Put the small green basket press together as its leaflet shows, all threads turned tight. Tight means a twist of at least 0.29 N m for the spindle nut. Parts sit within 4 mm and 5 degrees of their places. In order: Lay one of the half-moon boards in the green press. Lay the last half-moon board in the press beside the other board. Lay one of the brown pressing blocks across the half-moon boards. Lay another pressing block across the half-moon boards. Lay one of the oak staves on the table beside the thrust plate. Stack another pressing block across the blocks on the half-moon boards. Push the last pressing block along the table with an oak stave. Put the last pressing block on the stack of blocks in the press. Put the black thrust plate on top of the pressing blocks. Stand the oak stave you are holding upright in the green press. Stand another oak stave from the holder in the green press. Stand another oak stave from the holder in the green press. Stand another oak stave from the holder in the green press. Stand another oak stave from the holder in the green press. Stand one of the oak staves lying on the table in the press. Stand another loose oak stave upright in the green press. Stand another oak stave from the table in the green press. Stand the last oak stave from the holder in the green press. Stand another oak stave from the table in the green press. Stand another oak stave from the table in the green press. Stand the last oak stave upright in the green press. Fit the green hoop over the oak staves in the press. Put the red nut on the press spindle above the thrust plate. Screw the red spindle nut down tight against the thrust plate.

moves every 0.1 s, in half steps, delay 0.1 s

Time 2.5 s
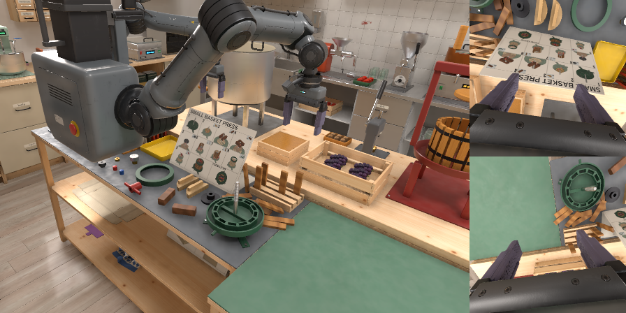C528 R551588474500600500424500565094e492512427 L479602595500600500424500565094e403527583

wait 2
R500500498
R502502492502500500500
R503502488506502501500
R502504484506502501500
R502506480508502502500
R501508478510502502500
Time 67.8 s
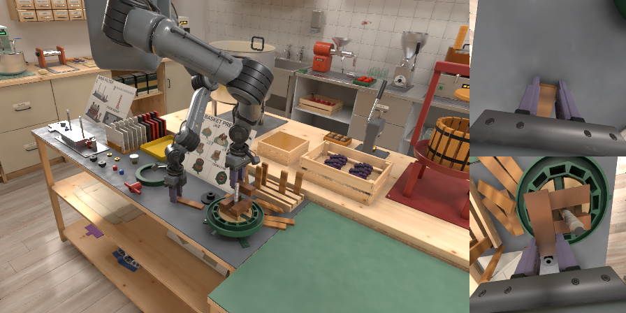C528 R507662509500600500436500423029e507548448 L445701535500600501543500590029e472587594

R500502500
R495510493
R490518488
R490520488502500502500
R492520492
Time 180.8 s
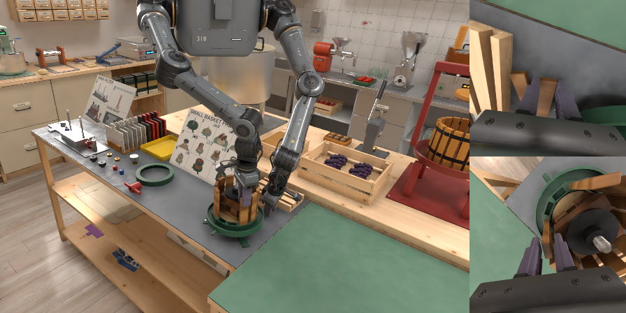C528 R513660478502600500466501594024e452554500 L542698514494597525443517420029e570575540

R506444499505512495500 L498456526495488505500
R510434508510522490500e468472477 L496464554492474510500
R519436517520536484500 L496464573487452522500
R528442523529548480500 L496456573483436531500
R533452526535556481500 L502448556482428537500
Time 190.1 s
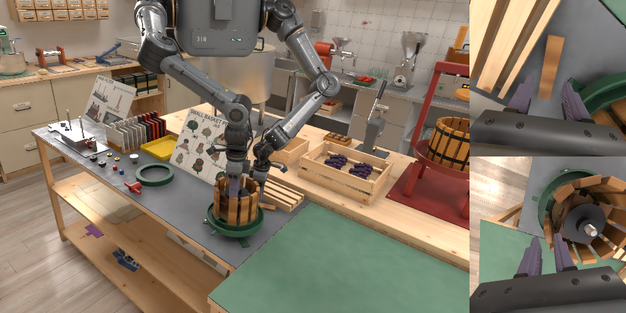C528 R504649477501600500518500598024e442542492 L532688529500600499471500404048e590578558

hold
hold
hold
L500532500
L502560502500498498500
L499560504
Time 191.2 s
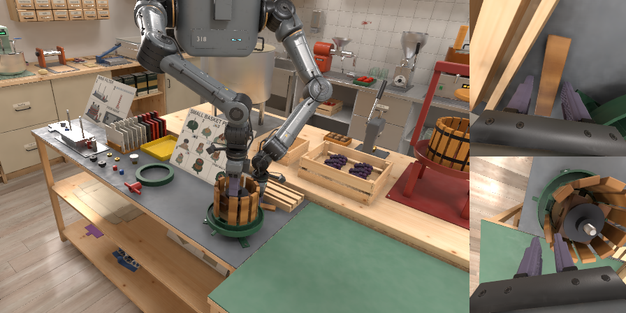C528 R504649476501600500518500598024e442541492 L532701529501600500472500404048e583583558

L500500500500500500460
L500500500500500502460
L500500500
L500500500500500500466
hold
hold
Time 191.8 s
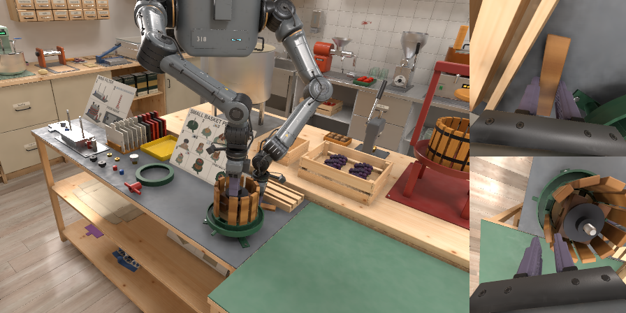C528 R504649476501600500518500598024e442541492 L532701529500600500472500404029e584583559

L500500500
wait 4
R521488527508510492506 L500480500
R541476556518520484500 L501456504
R551472567528530476500 L508436518497494503500e550472513
R554472569537538471500 L513422536494488507500
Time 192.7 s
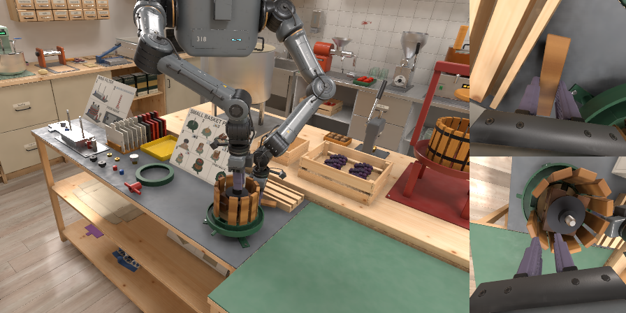C528 R510645485510599509528489595024e440542492 L532694529500600499472499404029e586581559

R551472567543540471500 L518412541491478512500
R550472562545538471500e453538510 L519406535487468520500
R550468562549536474500 L515414518485458529500
R551466567550534476500 L511428496483450537500
R547468564541526482500 L508440475484444546500
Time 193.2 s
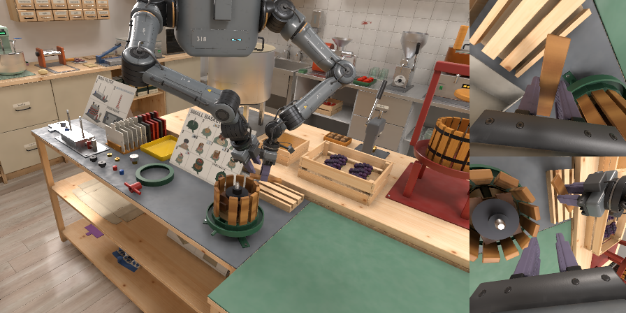C528 R524637503542582539550443565030e428552494 L536670537484598485503486401029e609569575

R541472554529518490500 L502448462484442552500
R526484530515510495500 L505448450487444557500
R508496510505502497500 L506446446491448557500
L511438449495458550500
L513436460497468540500e518466520
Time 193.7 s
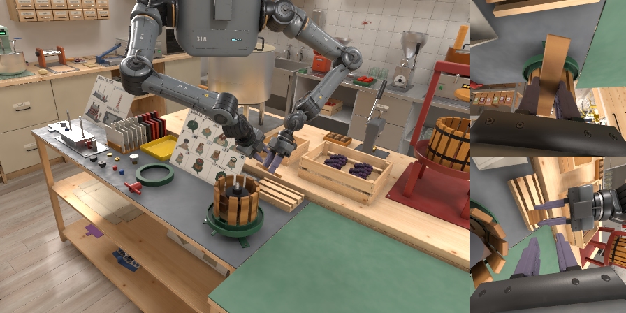C528 R531632512552571548553429547030e425560498 L538655525454579459558492419029e619558593

L509458477499482524500
hold
hold
hold
hold
hold
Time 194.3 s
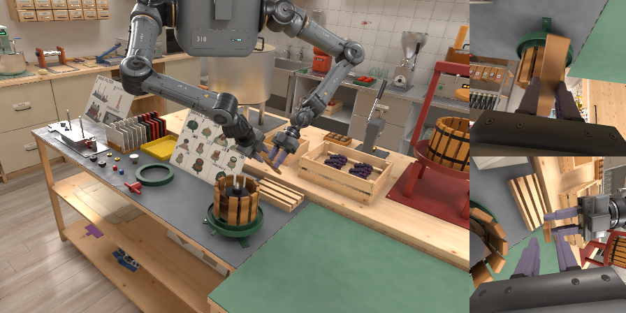C528 R531632512552571548552429547030e425560498 L540647521448571453567501426029e622553596

R513518513
R525536526502498500480
R526538528
R520528519
R510514508
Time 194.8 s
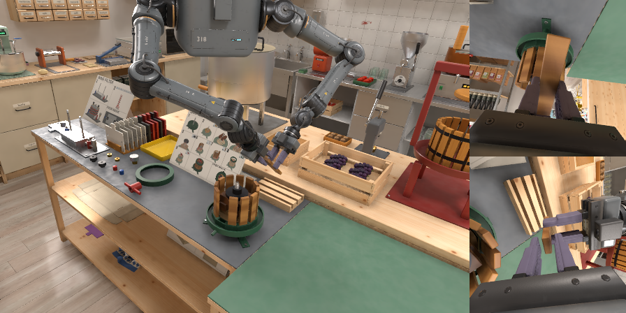C528 R536639517552570549552429547012e432564501 L540648522448571453567500426029e622553596

R503504503
hold
R502502502500502500494
R502502502500502500494
R502502502498500500495
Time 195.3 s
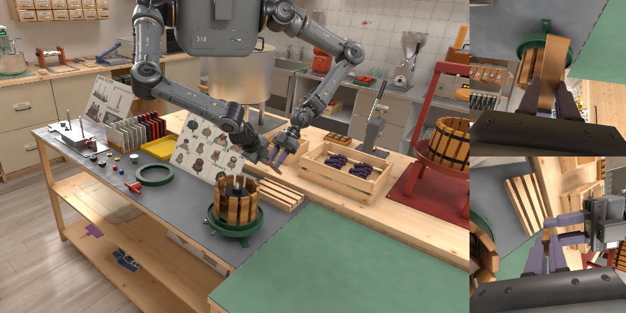C528 R536640518552570549552429547011e432564501 L540648522448571453567501426029e622553596

hold
R502502502500500500500
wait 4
L497496497500500502517
hold
hold
hold
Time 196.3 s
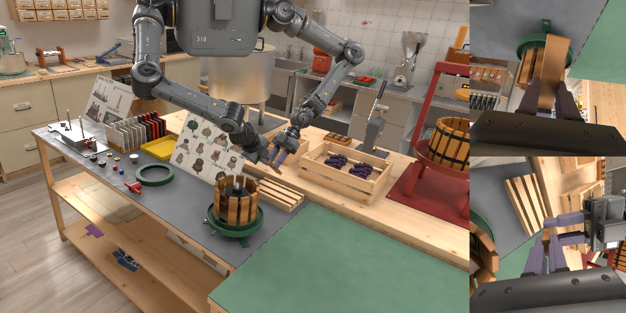C528 R536640518552570549552429547011e432564501 L540648522448571453567501426029e622553596

hold
R500498500
R494498492498500502500 L505492503
R480500481495500503500 L515480514
R466488470492498506500e479472483 L519468515
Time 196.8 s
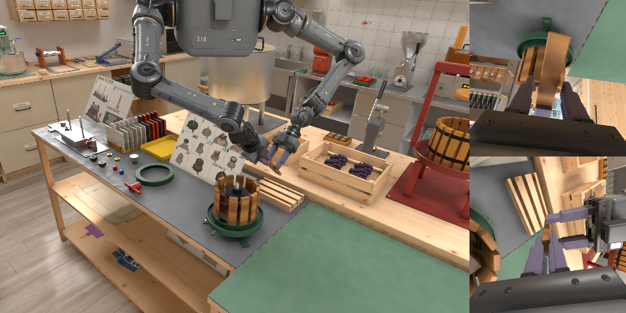C528 R534640516551572547553431549011e430564500 L541645523448571453567501426046e623551597

R452466459487498511500 L510458510
R441444444482498516500 L502464500
R433432440479496520500
R430426437476494523500 L500498500
R428424435474494527500
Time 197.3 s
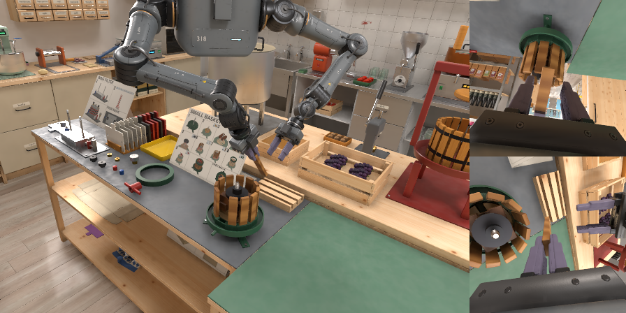C528 R520627503539585536560447560011e423552494 L542639524448571453567501426046e625546599

R425428432473494529500e490404473
R422432429471494530500e500374473
R425444430471494530500e508370483
R430466437475494529500e514400493
R441496450480494524500e516446500
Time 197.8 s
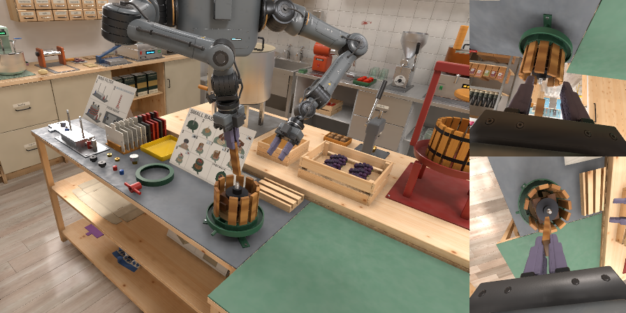C528 R499609484513598512566482573011e420523487 L543638524447571453567501426046e625546599

R459528464484496517500e513486499
R475560476487498511500
R488594489492498508500
R497612497
R500618500
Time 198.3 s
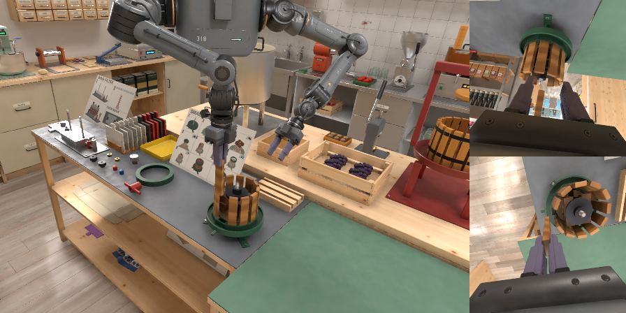C528 R491625476500600500565500576011e425522487 L543639524447571453567501426046e625546599

R500612500
R500600500
R500572500
R500532500
hold
